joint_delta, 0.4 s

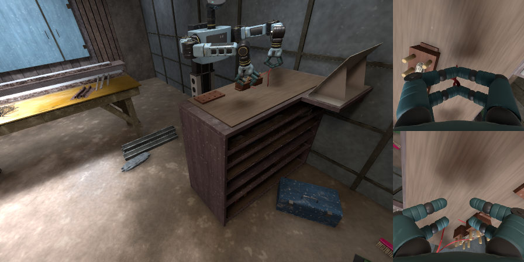R joints 93 33 -92 73 -76 81 9, 567 -125 989, 0 26 -97, -86 -49 -13, 33, tips 19 -25 110, 19 24 110, -19 25 110, -19 -24 110. L joints 100 39 -95 91 -82 91 73, 511 168 1010, -1 0 -100, 93 36 -1, 0, tips 19 3 110, 19 -6 110, -19 -5 109, -19 5 109. Torso joints 696. Base. Camera 1291 -927 1403, -71 41 -57, 54 83 -8

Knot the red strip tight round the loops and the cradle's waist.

R500500500501500500500486t500508499i500493499m500493499r500507499 L483466487494486472207500t500486486i500520478m500520479r500480479 B500500500
